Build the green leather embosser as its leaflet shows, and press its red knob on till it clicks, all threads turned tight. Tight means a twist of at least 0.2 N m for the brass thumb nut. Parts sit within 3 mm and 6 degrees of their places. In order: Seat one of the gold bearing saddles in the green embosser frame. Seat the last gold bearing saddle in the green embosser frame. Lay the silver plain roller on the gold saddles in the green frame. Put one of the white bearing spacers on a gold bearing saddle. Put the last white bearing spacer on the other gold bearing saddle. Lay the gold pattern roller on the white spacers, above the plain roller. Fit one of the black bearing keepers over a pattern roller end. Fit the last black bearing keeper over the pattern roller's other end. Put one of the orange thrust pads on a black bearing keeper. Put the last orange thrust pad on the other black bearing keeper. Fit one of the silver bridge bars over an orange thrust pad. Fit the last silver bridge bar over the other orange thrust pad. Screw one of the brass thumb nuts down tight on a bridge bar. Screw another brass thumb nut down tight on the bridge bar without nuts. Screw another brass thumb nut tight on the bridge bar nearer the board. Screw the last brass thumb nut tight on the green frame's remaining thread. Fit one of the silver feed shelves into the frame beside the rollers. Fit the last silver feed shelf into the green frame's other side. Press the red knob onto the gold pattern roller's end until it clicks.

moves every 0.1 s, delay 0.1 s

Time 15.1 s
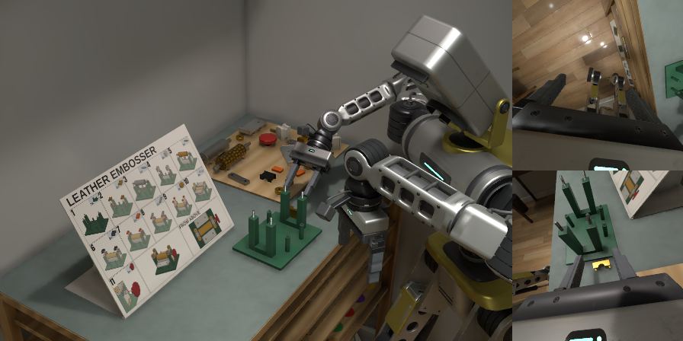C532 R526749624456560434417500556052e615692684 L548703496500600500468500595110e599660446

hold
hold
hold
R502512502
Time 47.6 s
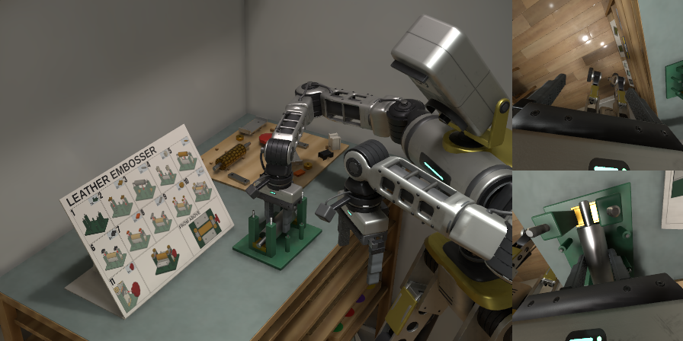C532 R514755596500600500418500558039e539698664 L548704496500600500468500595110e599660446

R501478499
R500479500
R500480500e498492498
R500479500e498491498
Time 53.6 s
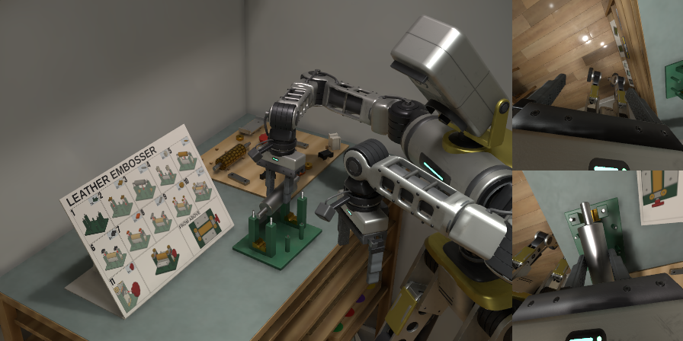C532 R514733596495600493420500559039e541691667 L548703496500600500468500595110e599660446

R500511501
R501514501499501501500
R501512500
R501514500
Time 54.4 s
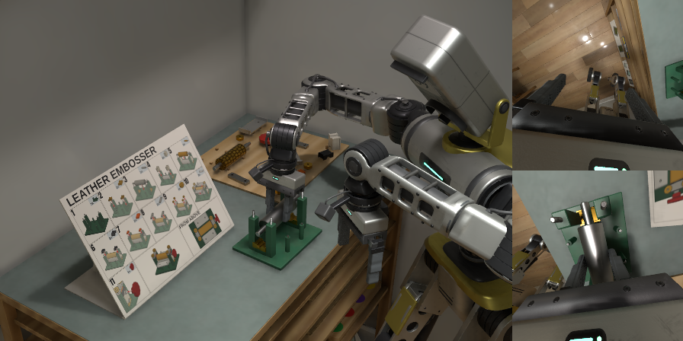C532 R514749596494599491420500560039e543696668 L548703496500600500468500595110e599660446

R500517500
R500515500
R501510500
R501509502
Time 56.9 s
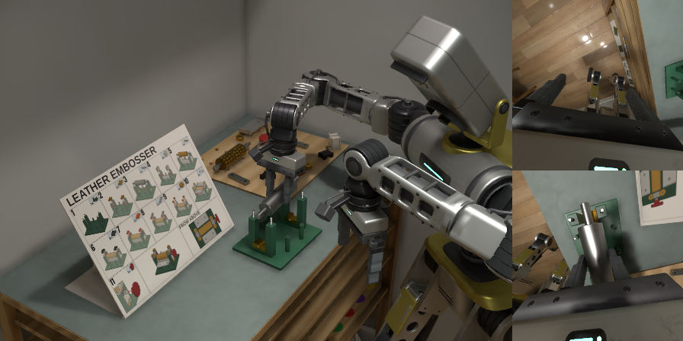C532 R514733596494599491420500560039e542691668 L548703496500600500468500595110e599660446

hold
R500496500
hold
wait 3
R500503499496499502500
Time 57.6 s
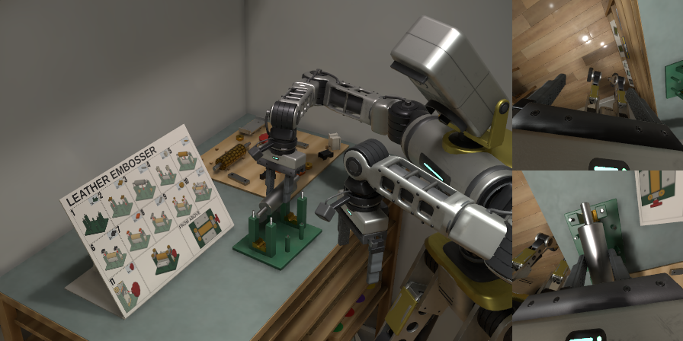C532 R514733596494599491420500560039e542691668 L548703496500600500468500595110e599660446

R500509498493499505500
R501511499494499505500
R501511499496499504500
R500514499497500502500
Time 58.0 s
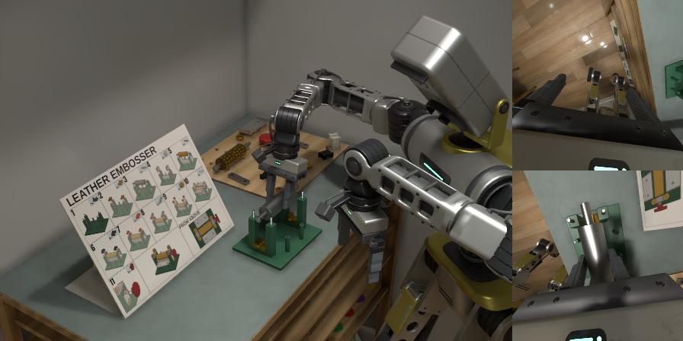C532 R514739595487598483419500559039e547693672 L548703496500600500468500595110e599660446

R501517500
R501518501
R501518500
R501518500
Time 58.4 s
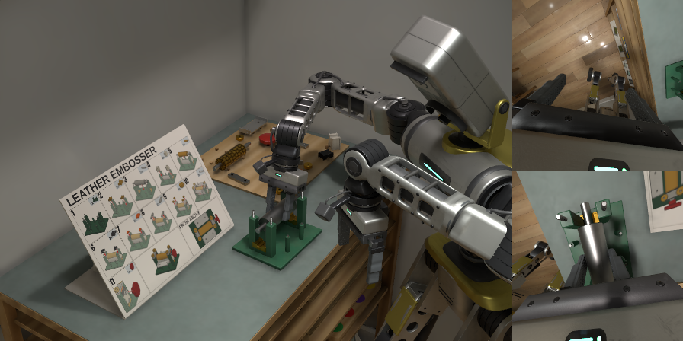C532 R514749595487597482419500559039e548695672 L548703496500600500468500595110e599660446

R501517500
R500514500
R500511500
R501506500
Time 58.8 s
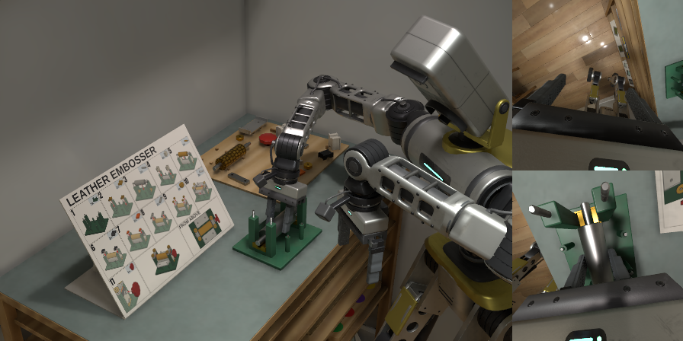C532 R514757595487597481419501559039e547697672 L548703496500600500468500595110e599660446

R501502500
R501500500
hold
hold
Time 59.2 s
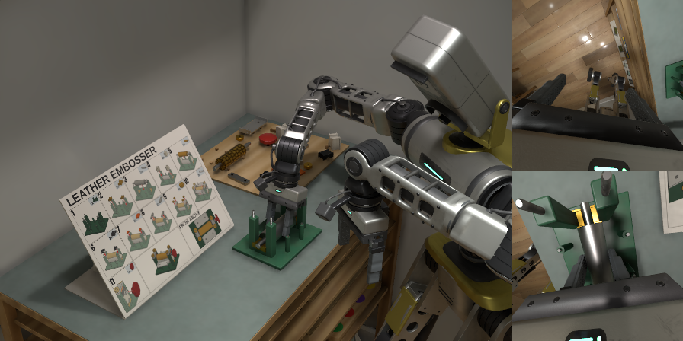C532 R514758595487597481419500559039e548697672 L548703496500600500468500595110e599660446

R500502500501500499510
hold
hold
hold
R501496501
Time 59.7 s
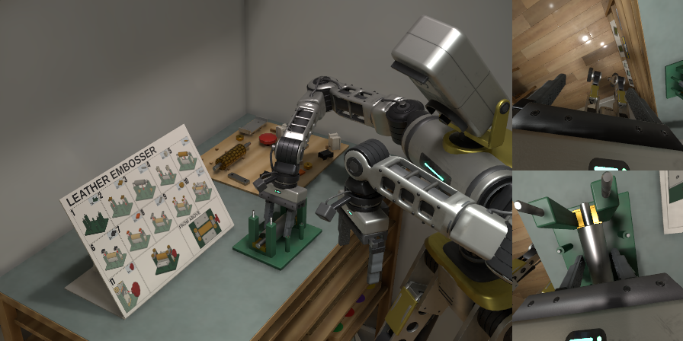C532 R514758595487597482419500559049e547698672 L548703496500600500468500595110e599660446

R501487500
R500477500
R500469500
R500459500e499487501
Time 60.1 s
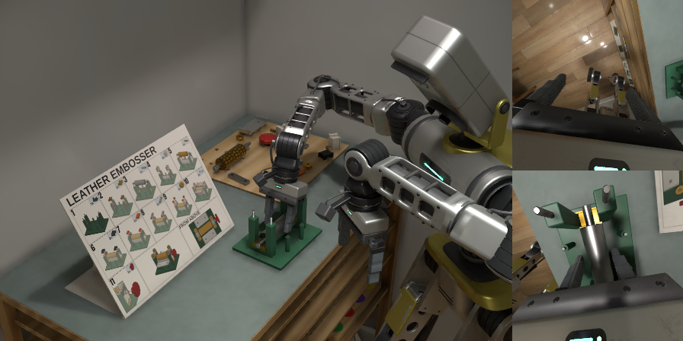C532 R514751595487597482419500559049e547695672 L548703496500600500468500595110e599660446

R500446500
R505449512500504500490
R513468534501512499500
R520488552502521498500
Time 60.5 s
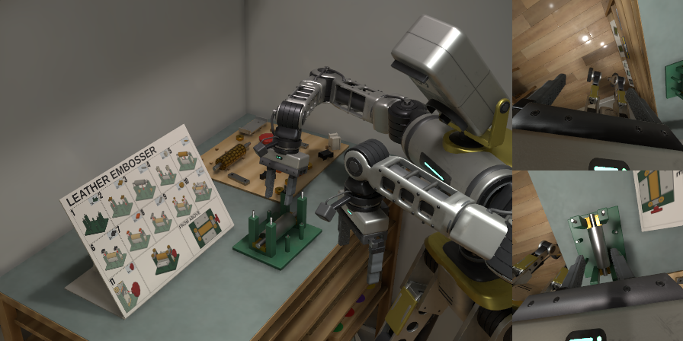C532 R515731599486597482422500563039e553690676 L548703495500600500468500595110e599660446

R523501560502527498500
R525507563502531497500
R526509564502534496500e573493517
R526509563502537496500e569496508
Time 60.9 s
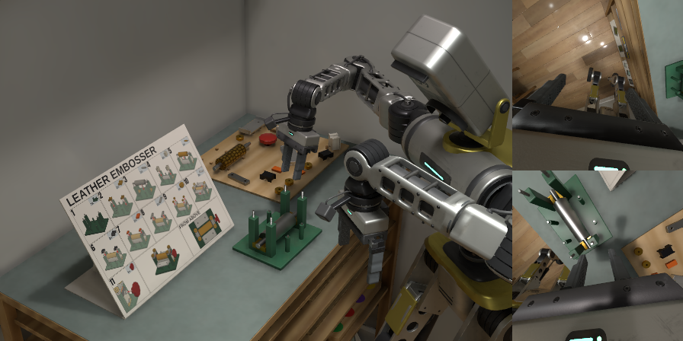C532 R525731626484598491455501589039e583686687 L548703496500600500468500595110e599660446

R525509563501540496500
R526509563501541496500
R526508563500542495500
R526508562499542495500e545496489
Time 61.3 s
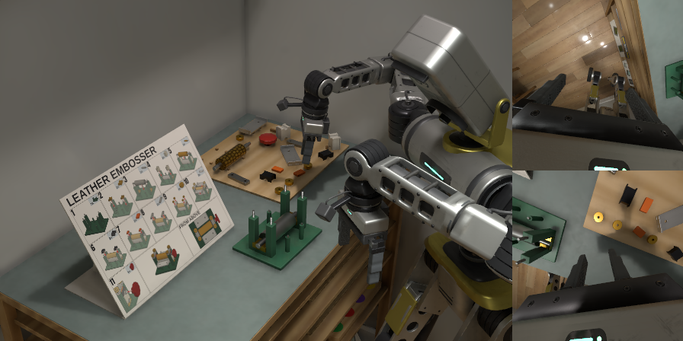C532 R537735653488599501514501599039e610683685 L548703496500600500468500595110e599660446

R526509562499541496500e536498488
R526509562499540496500e529497489
R526508562499538497500e522496490
R526508561498535497500e515499493
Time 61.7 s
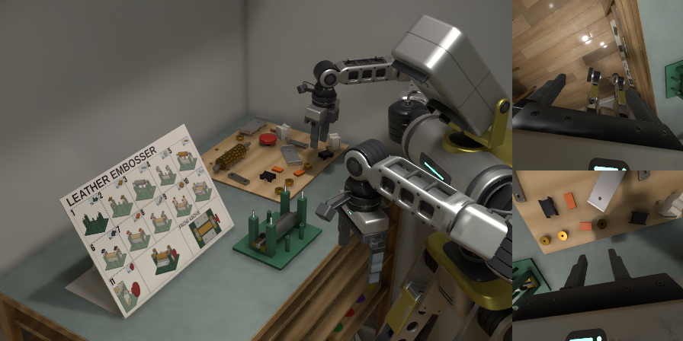C532 R548739681496600503570501572039e623682680 L548703496500600500468500595110e599660446

R525508561498532498500e508500496
R523510557498528499500e502501499
R521511551499522499500e499504501
R516511539500514499500
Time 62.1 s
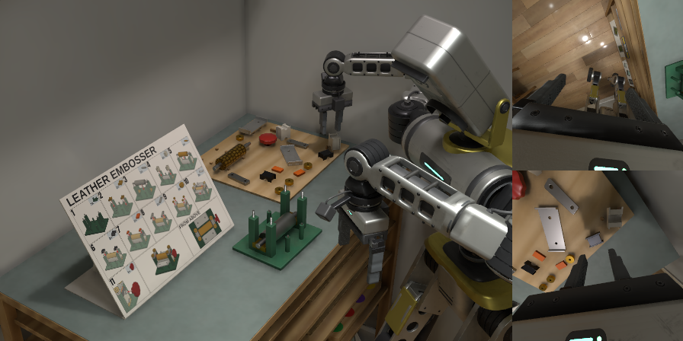C532 R559743706499600500595501532039e626683679 L548703496500600500468500595110e599660446

R509513524500506499500
R503512512
R499509504
R499506500
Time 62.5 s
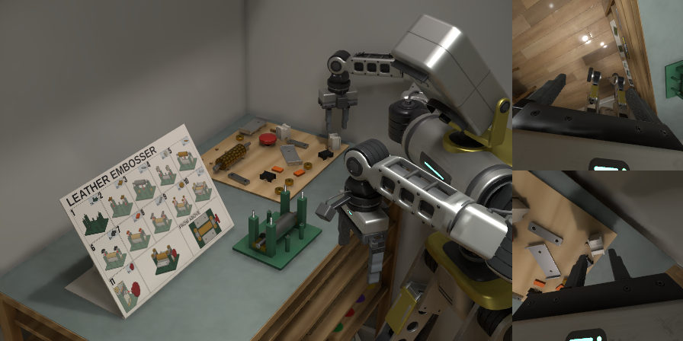C532 R563748716500600499597500524039e624685680 L548703496500600500468500595110e599660446

hold
hold
hold
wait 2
R499509500500500501500
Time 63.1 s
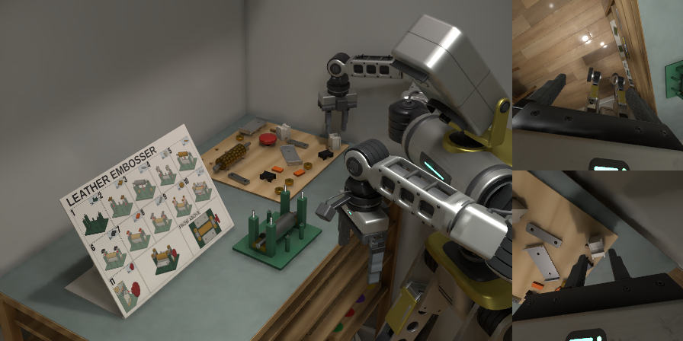C532 R562749716500600500597500524039e624685680 L548703496500600500468500595110e599660446

R499519500
R499519500
R500514500
R500509500
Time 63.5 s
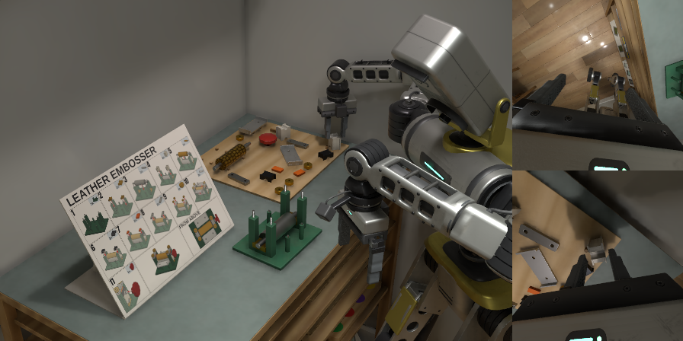C532 R562756716500600500597500524039e624687681 L548703496500600500468500595110e599660446

R500506500
hold
R500500500500500500460
hold
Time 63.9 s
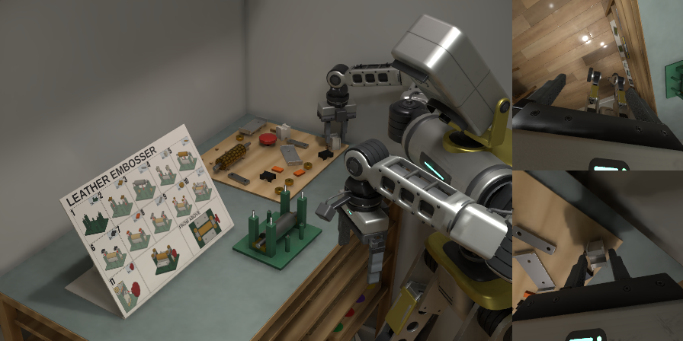C532 R562758716500600500597500524039e624688681 L548703496500600500468500595110e599660446

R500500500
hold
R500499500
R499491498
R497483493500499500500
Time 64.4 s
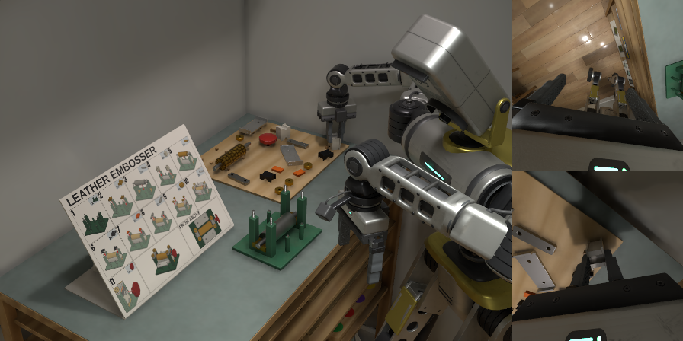C532 R562757716500600500597500524026e624687681 L548703496500600500468500595110e599660446

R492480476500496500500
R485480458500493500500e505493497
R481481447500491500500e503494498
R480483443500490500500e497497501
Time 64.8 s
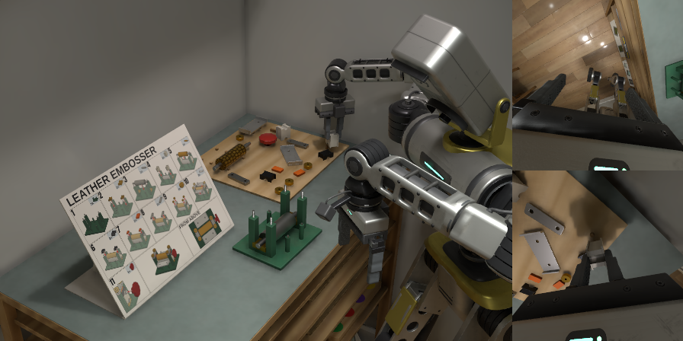C532 R557749703499600501595500531027e626684680 L548703496500600500468500595110e599660446

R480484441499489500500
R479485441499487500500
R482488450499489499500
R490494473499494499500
